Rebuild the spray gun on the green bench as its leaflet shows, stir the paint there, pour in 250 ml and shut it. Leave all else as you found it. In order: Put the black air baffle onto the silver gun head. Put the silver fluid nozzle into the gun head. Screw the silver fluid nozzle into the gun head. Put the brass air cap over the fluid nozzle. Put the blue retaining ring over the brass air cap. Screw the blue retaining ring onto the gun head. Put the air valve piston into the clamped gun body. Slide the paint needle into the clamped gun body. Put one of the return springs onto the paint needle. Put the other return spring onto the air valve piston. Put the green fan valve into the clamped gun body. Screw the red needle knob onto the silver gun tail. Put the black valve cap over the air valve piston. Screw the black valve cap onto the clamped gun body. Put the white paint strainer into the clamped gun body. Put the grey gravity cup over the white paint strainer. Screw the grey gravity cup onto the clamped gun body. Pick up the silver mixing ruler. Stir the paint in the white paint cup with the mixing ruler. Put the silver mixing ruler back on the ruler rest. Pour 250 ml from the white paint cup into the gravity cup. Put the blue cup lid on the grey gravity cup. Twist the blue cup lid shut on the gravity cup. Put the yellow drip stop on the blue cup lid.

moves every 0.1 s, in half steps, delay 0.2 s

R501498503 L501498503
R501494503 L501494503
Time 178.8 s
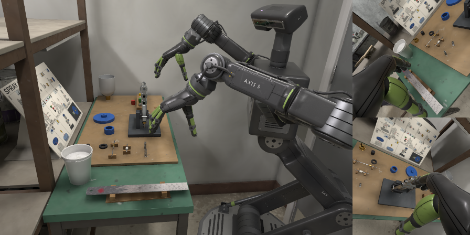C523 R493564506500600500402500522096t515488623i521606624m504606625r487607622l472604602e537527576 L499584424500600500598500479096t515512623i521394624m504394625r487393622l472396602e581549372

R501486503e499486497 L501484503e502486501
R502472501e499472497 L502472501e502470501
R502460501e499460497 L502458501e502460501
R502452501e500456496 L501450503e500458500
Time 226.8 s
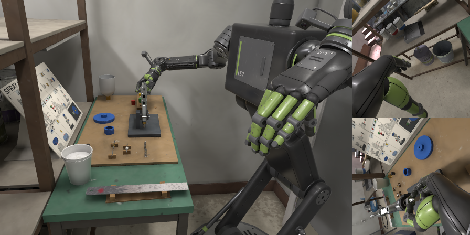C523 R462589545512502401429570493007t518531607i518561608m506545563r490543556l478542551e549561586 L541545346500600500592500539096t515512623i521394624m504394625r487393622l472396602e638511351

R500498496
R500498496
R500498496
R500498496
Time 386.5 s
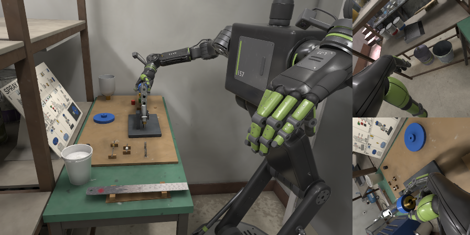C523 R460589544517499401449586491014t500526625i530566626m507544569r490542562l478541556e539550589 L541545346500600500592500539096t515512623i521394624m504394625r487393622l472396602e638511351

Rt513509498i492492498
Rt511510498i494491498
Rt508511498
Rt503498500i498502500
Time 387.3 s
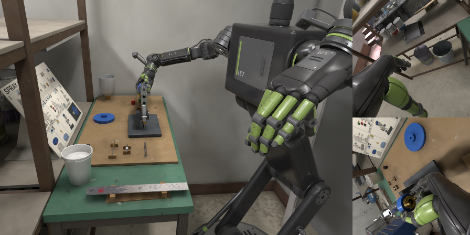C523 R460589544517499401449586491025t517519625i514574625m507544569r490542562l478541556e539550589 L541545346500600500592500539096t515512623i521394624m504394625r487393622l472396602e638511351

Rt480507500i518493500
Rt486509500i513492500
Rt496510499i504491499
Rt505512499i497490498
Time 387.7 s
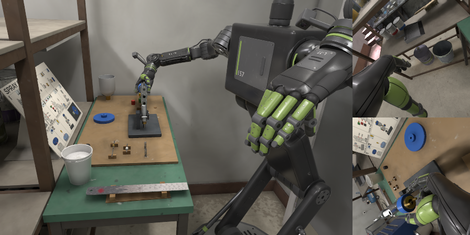C523 R460589544517499401449586491024t500519625i529572625m507544569r490542562l478541556e539550589 L541545346500600500592500539096t515512623i521394624m504394625r487393622l472396602e638511351

Rt508511499i494489498
Rt509507500i494492498
Rt510505500
Rt511505500i493493498
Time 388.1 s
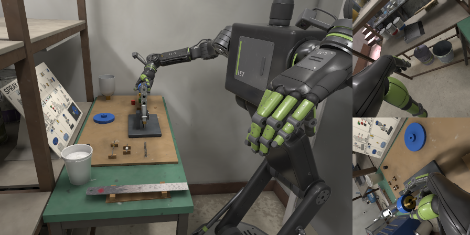C523 R460589544517499401449586491011t496529624i533565625m507544569r490542562l478541556e539550589 L541545346500600500592500539096t515512623i521394624m504394625r487393622l472396602e638511351

Rt512505500i492494498
Rt513506499i491494498
Rt513507498i490493497
Rt514508498i491492498
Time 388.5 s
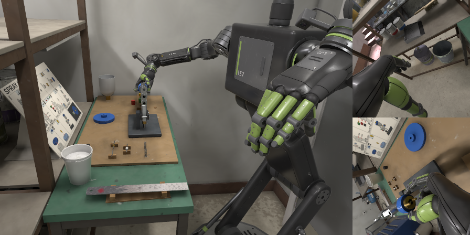C523 R460589544517499401449586491015t500525624i530567625m507544569r490542562l478541556e539550589 L541545346500600500592500539096t515512623i521394624m504394625r487393622l472396602e638511351

Rt512510498i492491498
Rt510511498
R499498497t505499500i498500500
Rt502496500i499503500
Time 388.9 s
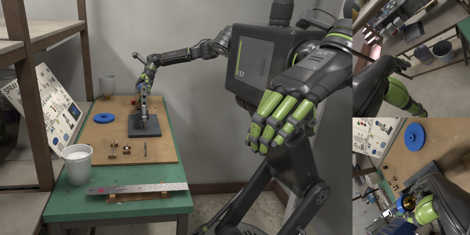C523 R460589544517499401449586491022t512521625i517572625m507544569r490542562l478541556e539550589 L541545346500600500592500539096t515512623i521394624m504394625r487393622l472396602e638511351

Rt501496500i499504500
Rt495497500i505502500
Rt487501500i513499500
Rt481506500i519494500
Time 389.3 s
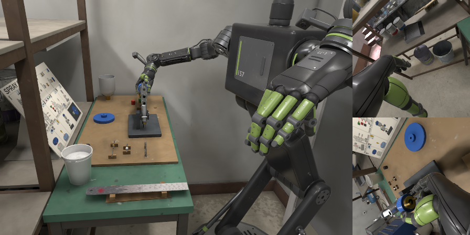C523 R460589544517499401449586491027t517518625i514575625m507544569r490542562l478541556e539550589 L541545346500600500592500539096t515512623i521394624m504394625r487393622l472396602e638511351

Rt482509499i516492499
Rt491509499i507491499
Rt501510500i498490499
Rt507511500i494489499
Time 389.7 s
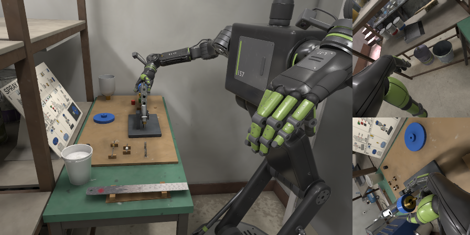C523 R460589544517499401449586491021t497521625i533570625m507544569r490542562l478541556e539550589 L541545346500600500592500539096t515512623i521394624m504394625r487393622l472396602e638511351

Rt509508501
Rt509507500i494492498
Rt510506500i494493498
Rt511506499i492494497
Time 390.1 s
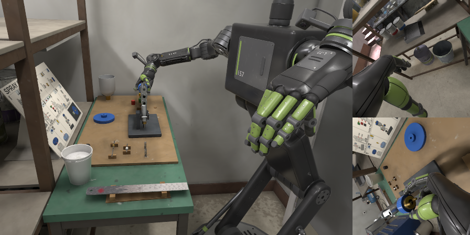C523 R460589544517499401449586491012t497528624i533565626m507544569r490542562l478541556e539550589 L541545346500600500592500539096t515512623i521394624m504394625r487393622l472396602e638511351

Rt513506499i491494497
Rt514507498i490494497
Rt514508498i491492498
Rt513510498i492491498
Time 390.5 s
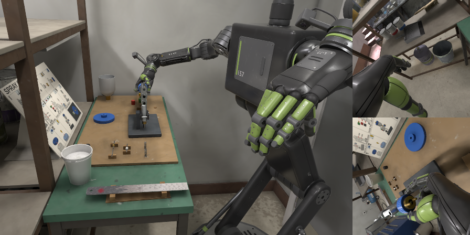C523 R460589544517499401449586491018t502524625i527568625m507544569r490542562l478541556e539550589 L541545346500600500592500539096t515512623i521394624m504394625r487393622l472396602e638511351

Rt511511498i495490498
Rt506500500i496500500
Rt503498499i498502500
Rt502496500i499504500
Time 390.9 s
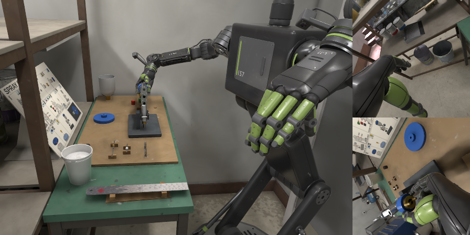C523 R460589544517499401449586491022t513521625i517572625m507544569r490542562l478541556e539550589 L541545346500600500592500539096t515512623i521394624m504394625r487393622l472396602e638511351

Rt498497500i502503500
Rt490499500i510500500
Rt482504500i517496500
Rt481508500i518492500
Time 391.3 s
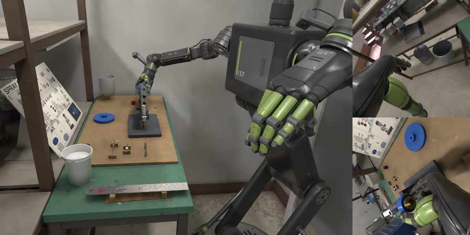C523 R460589544517499401449586491028t516517624i514576626m507544569r490542562l478541556e539550589 L541545346500600500592500539096t515512623i521394624m504394625r487393622l472396602e638511351

Rt488510500i511491500
Rt498511500i502490499
Rt506512499i495489498
Rt508511499i494490497
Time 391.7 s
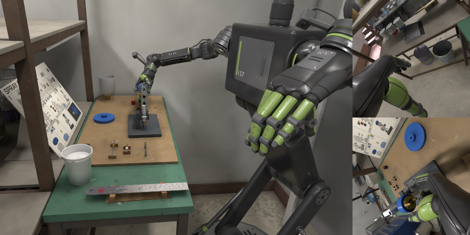C523 R460589544517499401449586491021t496521625i533570626m507544569r490542562l478541556e539550589 L541545346500600500592500539096t515512623i521394624m504394625r487393622l472396602e638511351

Rt509506500i494492498
Rt510505500i494493498
Rt511505500i493494498
Rt512505499i492494498
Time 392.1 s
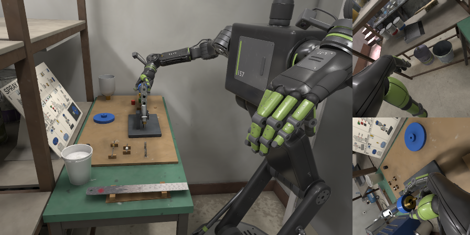C523 R460589544517499401449586491011t497528624i533564625m507544569r490542562l478541556e539550589 L541545346500600500592500539096t515512623i521394624m504394625r487393622l472396602e638511351

Rt513506499i491494498
Rt513507498i490493497
Rt513509498i491492498
Rt512510498i493491498
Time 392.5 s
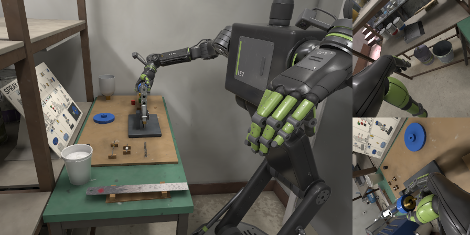C523 R460589544517499401449586491018t504523625i526569626m507544569r490542562l478541556e539550589 L541545346500600500592500539096t515512623i521394624m504394625r487393622l472396602e638511351

hold
Rt504499500i497501500
Rt502496500i499504500
Rt500496499
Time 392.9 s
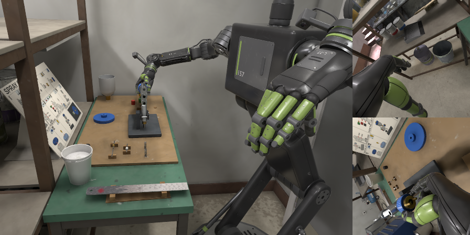C523 R460589544517499401449586491022t515521625i515572626m507544569r490542562l478541556e539550589 L541545346500600500592500539096t515512623i521394624m504394625r487393622l472396602e638511351

Rt493498499i506502499
Rt485502500i515498500
Rt480507500i519494500
Rt485509500i515491500
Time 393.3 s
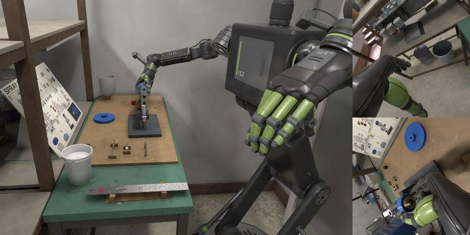C523 R460589544517499401449586491028t515517624i515575625m507544569r490542562l478541556e539550589 L541545346500600500592500539096t515512623i521394624m504394625r487393622l472396602e638511351

Rt494510500i506491499
Rt503511500i497490499
Rt507511500i493489498
Rt509507500i494492498
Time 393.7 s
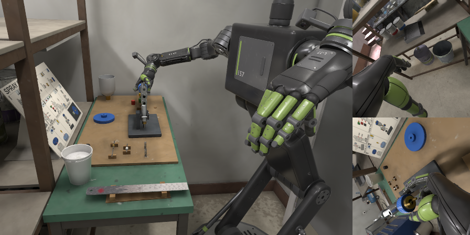C523 R460589544517499401449586491017t495524624i535568625m507544569r490542562l478541556e539550589 L541545346500600500592500539096t515512623i521394624m504394625r487393622l472396602e638511351

Rt509506500i494493498
Rt510505500i493494498
Rt511505499i492494498
Rt513506499i492494498
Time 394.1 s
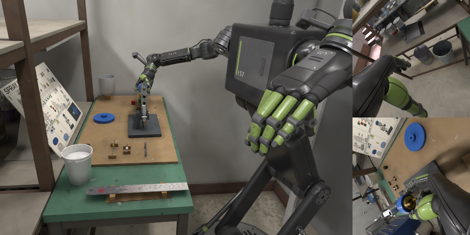C523 R460589544517499401449586491012t498527624i532565625m507544569r490542562l478541556e539550589 L541545346500600500592500539096t515512623i521394624m504394625r487393622l472396602e638511351

Rt513507498i491493497
Rt513508498i491492497
Rt512510498i492491498
Rt510511498
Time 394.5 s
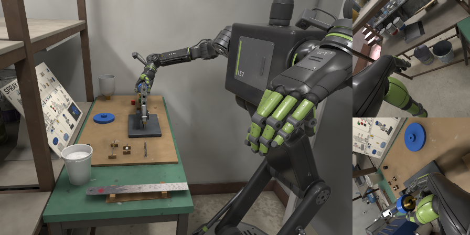C523 R460589544517499401449586491020t506522625i524570626m507544569r490542562l478541556e539550589 L541545346500600500592500539096t515512623i521394624m504394625r487393622l472396602e638511351

Rt505500500i497500500
Rt503497500i498503500
R499498497t502496500i499504500
Rt497497500i503503500
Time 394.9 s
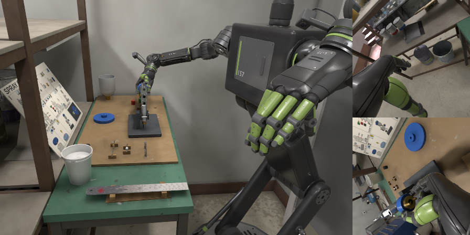C523 R460589544517499401449586491022t515521625i515572626m507544569r490542562l478541556e539550589 L541545346500600500592500539096t515512623i521394624m504394625r487393622l472396602e638511351

Rt488500500i511500500
Rt481505500i518495500
Rt481508499i517492499
Rt490509499i510491499
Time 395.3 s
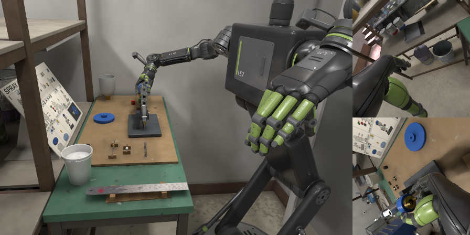C523 R460589544517499401449586491028t512517625i518576626m507544569r490542562l478541556e539550589 L541545346500600500592500539096t515512623i521394624m504394625r487393622l472396602e638511351

Rt500510500i501491499
Rt507511500i495489499
Rt507511500i493490498
Rt509507500i494492498
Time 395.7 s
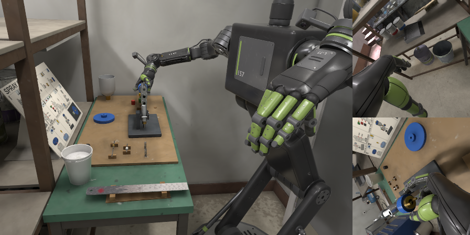C523 R460589544517499401449586491013t495526624i535566625m507544569r490542562l478541556e539550589 L541545346500600500592500539096t515512623i521394624m504394625r487393622l472396602e638511351

Rt509506500i493493498
Rt511506499i492494497
Rt512506499i491494498
Rt514507498i491494497
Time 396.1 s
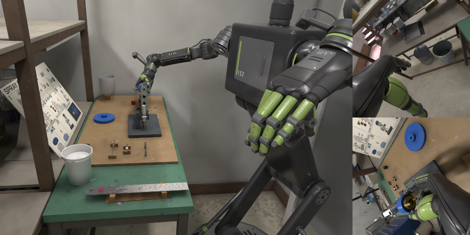C523 R460589544517499401449586491013t498527624i532565626m507544569r490542562l478541556e539550589 L541545346500600500592500539096t515512623i521394624m504394625r487393622l472396602e638511351

Rt514508498i491492498
Rt513509498i492491498
Rt511510498i494490498
Rt508511498
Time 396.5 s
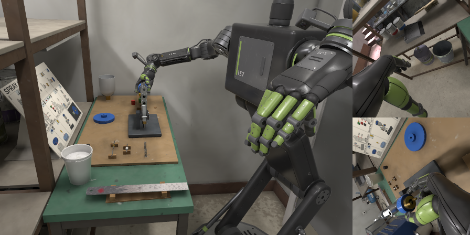C523 R460589544517499401449586491020t506522624i523570625m507544569r490542562l478541556e539550589 L541545346500600500592500539096t515512623i521394624m504394625r487393622l472396602e638511351

Rt503498500i498501500
Rt502496500i499504500
Rt499496500i501504500
Rt492498500i508502500
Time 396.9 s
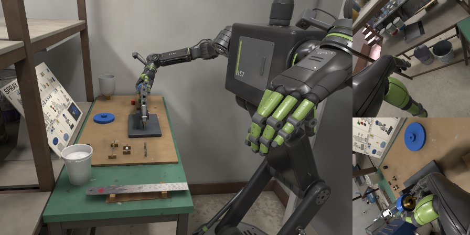C523 R460589544517499401449586491023t516520625i514572625m507544569r490542562l478541556e539550589 L541545346500600500592500539096t515512623i521394624m504394625r487393622l472396602e638511351

Rt483503500i515497500
Rt480508500i518493500
Rt486509499i513491499
Rt496510499i504491499
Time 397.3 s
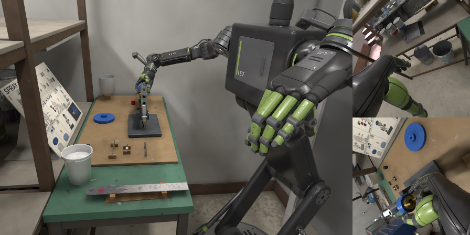C523 R460589544517499401449586491028t508517625i522575626m507544569r490542562l478541556e539550589 L541545346500600500592500539096t515512623i521394624m504394625r487393622l472396602e638511351

Rt505511500i497490499
Rt508511500i494489498
Rt508507500i494492498
Rt509506500i494493498
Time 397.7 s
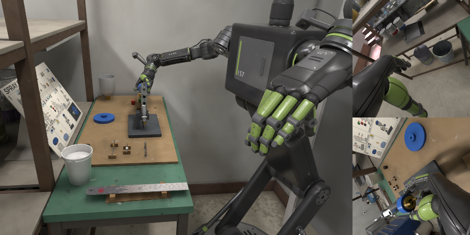C523 R460589544517499401449586491012t496528624i534565625m507544569r490542562l478541556e539550589 L541545346500600500592500539096t515512623i521394624m504394625r487393622l472396602e638511351

Rt510505500i493494498
Rt512505499i492494498
Rt513506499i491494498
Rt514507498i490494497
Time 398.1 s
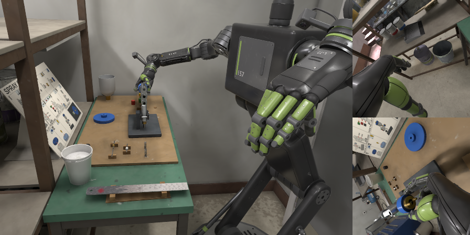C523 R460589544517499401449586491013t498527624i531566625m507544569r490542562l478541556e539550589 L541545346500600500592500539096t515512623i521394624m504394625r487393622l472396602e638511351

Rt514508498i490493497
Rt514509498i492492498
Rt512510498
Rt508509499i499491499
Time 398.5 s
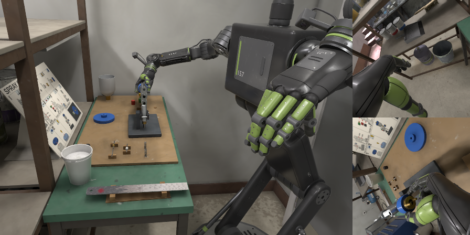C523 R460589544517499401449585491021t507522624i520571625m507544569r490542562l478541556e539550589 L541545346500600500592500539096t515512623i521394624m504394625r487393622l472396602e638511351

Rt506502500i499498500
Rt506496500i499504500
Rt505496500i499504500
Rt502497500
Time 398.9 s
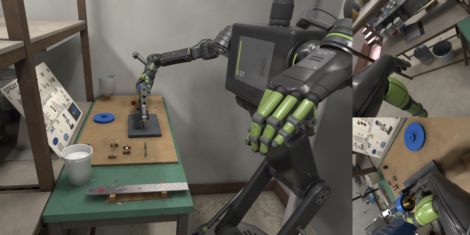C523 R460589544517499401449586491022t512521624i515572626m507544569r490542562l478541556e539550589 L541545346500600500592500539096t515512623i521394624m504394625r487393622l472396602e638511351

Rt499498500
Rt498499500i501501500
Rt499500500i501500500
Rm500500501
Ri500501500m499499505r500499503l500500502
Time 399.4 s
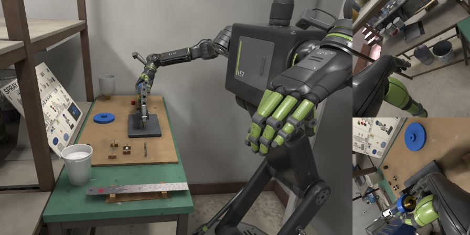C523 R460589544517499401449586491029t516516624i514576625m507544569r490542562l478541556e539550589 L541545346500600500592500539096t515512623i521394624m504394625r487393622l472396602e638511351

Rt499500500
Rt499505500i500494500r500499503l501499503
Ri500494500
Rt500505500i500494500
Rt500501500i500497500
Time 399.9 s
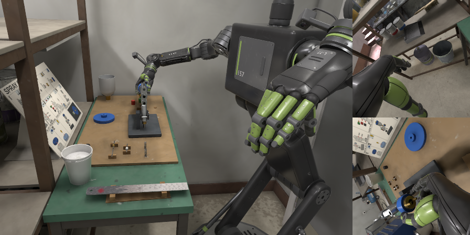C523 R460589544517499401449586491027t515517624i515576626m506543574r490541565l478540558e539550589 L541545346500600500592500539096t515512623i521394624m504394625r487393622l472396602e638511351

Rt501516497i502482496m500501499r500500498l500500499
Rt503530491i505469489m501500497r500500497l500500497
Rt504539486i506462484
Rm500500497r500500497l501500497
Rt503539485i505462483m500500497r500500497
Ri505462484m500500497l501501498
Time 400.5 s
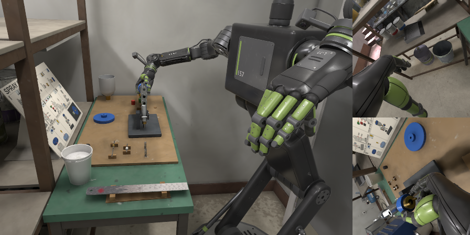C523 R460589544517499401450586491021t516521624i516571625m507543571r490540564l479540557e539550589 L541545346500600500592500539096t515512623i521394624m504394625r487393622l472396602e638511351

R499498497501500498500m500500497r500500497l500500498
R499498497502500492500
R499498497503500486500m500500497r500501497l500500498
R499500497502500483500
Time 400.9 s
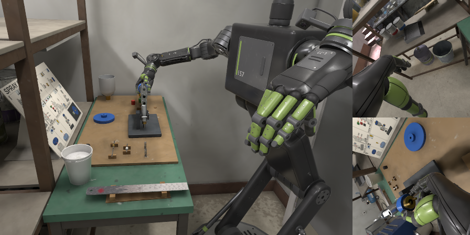C523 R460589544517499401450586491020t516522624i516571625m507543568r490540561l479540554e539550589 L541545346500600500592500539096t515512623i521394624m504394625r487393622l472396602e638511351

R499500497503500481500
R499500497503500481500m500501498r500501498l500501499
R499500497503500481500
R499500497503498481500t508538485r500501499l500501499
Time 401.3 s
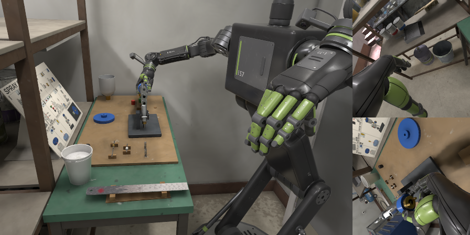C523 R460589544516499401460592493020t513522624i517570625m506543565r490541558l479540552e536547590 L541545346500600500592500539096t515512623i521394624m504394625r487393622l472396602e638511351

R501500498503498481500
R501500498503500481500t511539485m500501499r499501499e482474500
R502500496503500481500
R502500496503498486500
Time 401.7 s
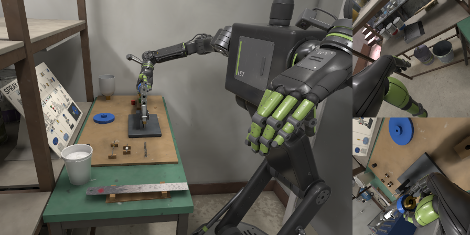C523 R460589544517499401473596495020t510522624i518570625m506544563r490542556l478541551e532543590 L541545346500600500592500539096t515512623i521394624m504394625r487393622l472396602e638511351

R501498498503498490500t514539485i503464484r500501500
R501498498499500502500
hold
hold
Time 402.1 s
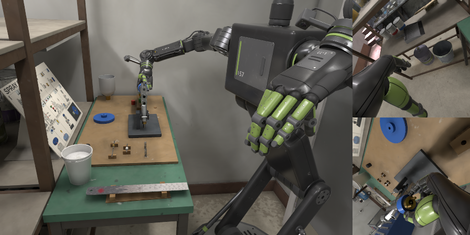C523 R460589544517500401482598497021t510522624i518569625m506545562r489542556l478541551e529540590 L541545346500600500592500539096t515512623i521394624m504394625r487393622l472396602e638511351

R501498498501500498500
hold
Rt510531490i504473490
Rt504511498i501490498
Rt500499500i499501500
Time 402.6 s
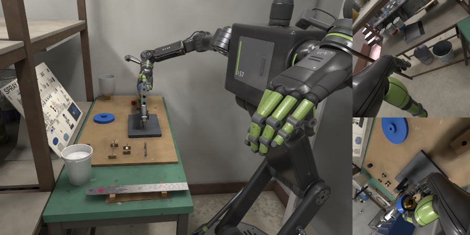C523 R460589544516500401480598496021t513521624i517570625m506545562r490543556l478541551e530540590 L541545346500600500592500539096t515512623i521394624m504394625r487393622l472396602e638511351

Rt499497500i498503500
Rt500495500i499504500
Rt502491500i500510500m500499505r500498503l500499501
Rt502494500i499508500m500498507r500499503l501498505
Rt502498500i499503500m500499508r500498507l500499504
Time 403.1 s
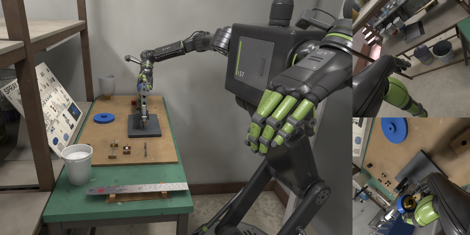C523 R460589544516500401480598496027t512518624i516573626m506545562r490543556l478541551e530540590 L541545346500600500592500539096t515512623i521394624m504394625r487393622l472396602e638511351

R498498504t501502500m500500506r500499505l500499503
R495498520m500500505r500500504l500500502
R492498538502498501500r500500502e481484497
R490498547507494508500r500500502l501500502e477478497
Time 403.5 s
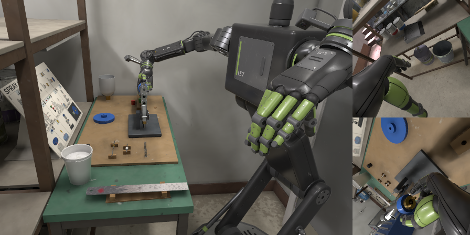C523 R460589544516500401481598496034t514513624i515580626m506544571r490541563l478540556e530540590 L541545346500600500592500539096t515512623i521394624m504394625r487393622l472396602e638511351

R493494541514486516500e486482497
R497486523524476528500r500500502l500500502
R500480504531468537500l500500502
R503476495533466541500
